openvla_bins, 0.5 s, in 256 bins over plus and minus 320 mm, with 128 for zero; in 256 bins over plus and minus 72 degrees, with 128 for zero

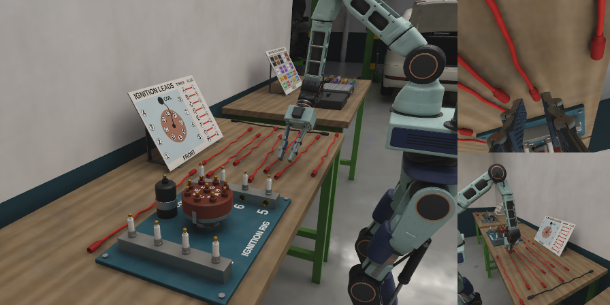R 198 8 1228, -38 87 -31, 85 19 -49, 24. Base. Camera 1328, 0 -93 -36

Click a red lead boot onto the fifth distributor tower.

117 145 117 127 125 128 45 128 128 128
